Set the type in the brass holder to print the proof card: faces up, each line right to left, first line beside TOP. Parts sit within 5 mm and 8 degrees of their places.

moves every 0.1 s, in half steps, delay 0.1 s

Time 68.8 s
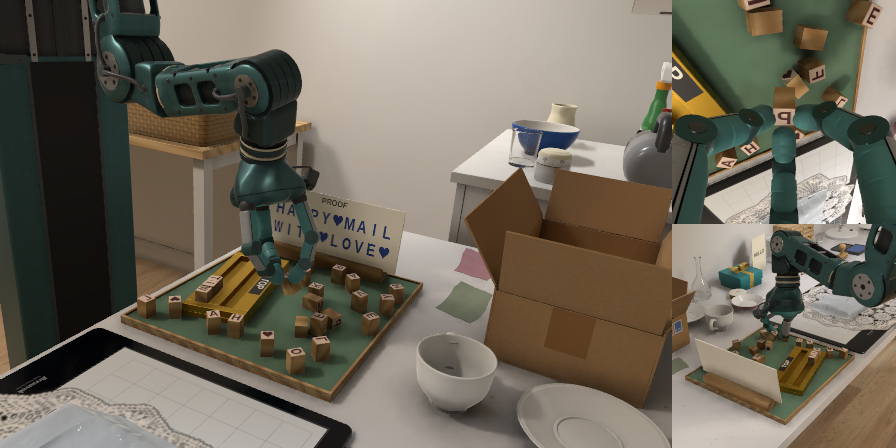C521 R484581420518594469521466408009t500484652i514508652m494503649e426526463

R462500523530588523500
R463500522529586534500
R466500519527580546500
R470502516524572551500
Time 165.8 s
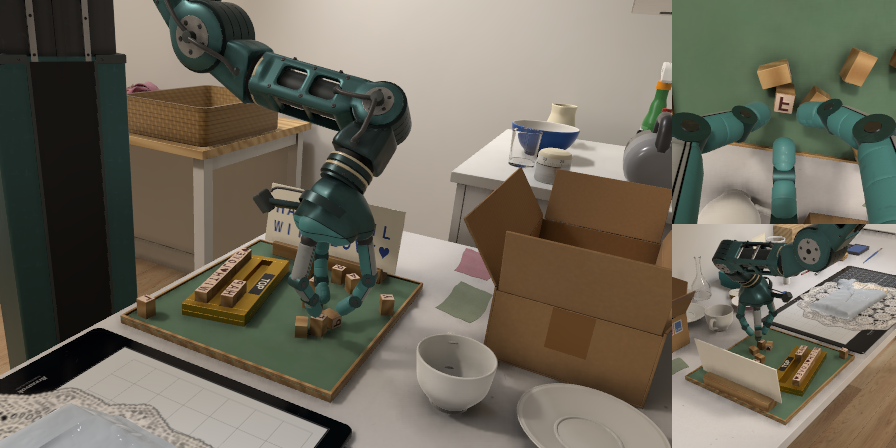C521 R502588413500600500570500572024t500479653i517510653m483510653e458511453

R500526500
R500520500t500506500i495497500m505497500
R500510500
Rt500506500i495497500m505497500
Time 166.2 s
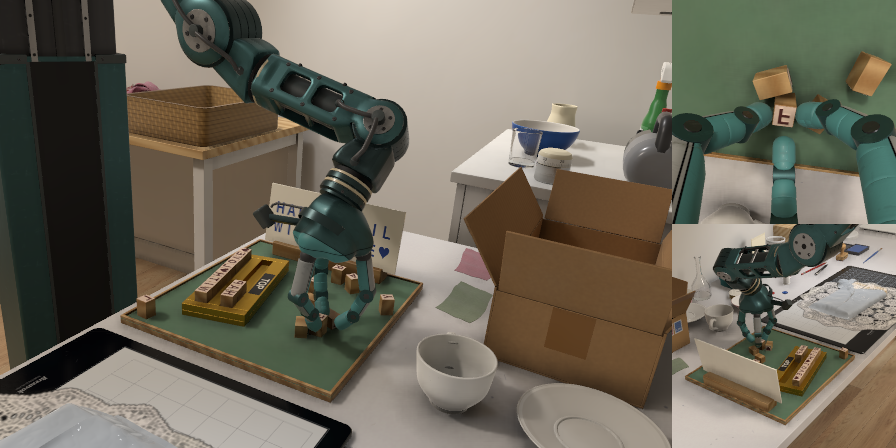C521 R502592413500600500571500571018t500483653i515509653m486508653e460509452

R497502501t500502498i496498497m502499498
R497498501t500505496i492495495m505497496
R500488500t500506496i491495494m505497496
R507486488498504499500t500507497i491495496m505497498
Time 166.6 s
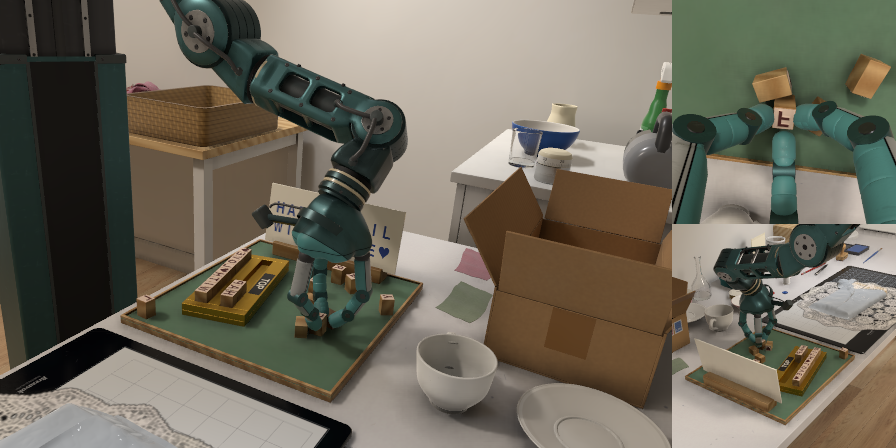C521 R502591413500600500571500571012t500483652i514508652m491505649e459510453

R519492469499510497500
R518498462499516497500
R492500471500522500500
R476504486501520503500
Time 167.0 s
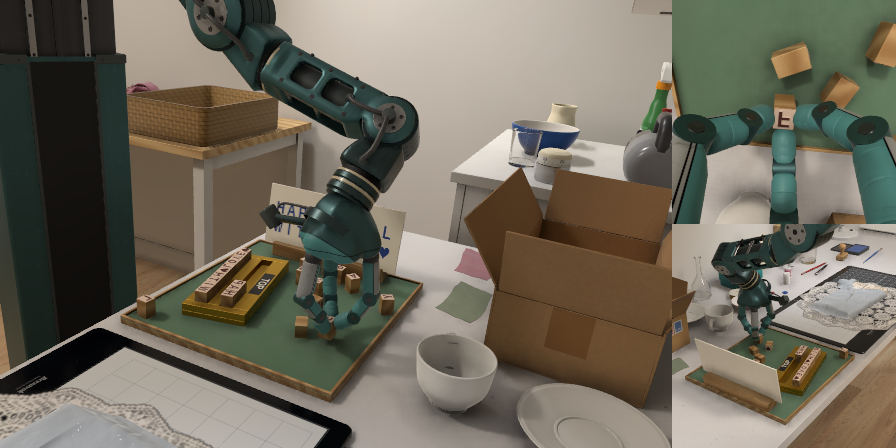C521 R504590407501600499578500563010t500484652i514508652m493504649e465503447

R480510496501512503500
R494510500
R500508500500500500500
hold
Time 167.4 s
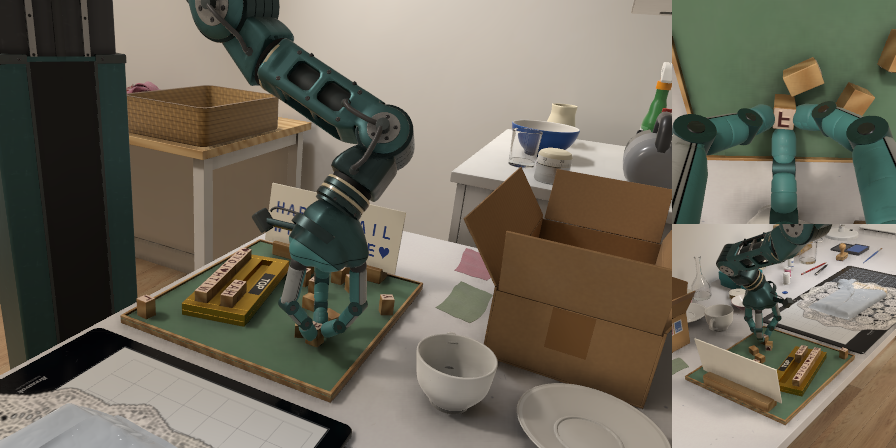C521 R501592407500600500581500558010t500484652i514508652m493504649e467500444

R500504500
hold
hold
Rt500505498i493496496
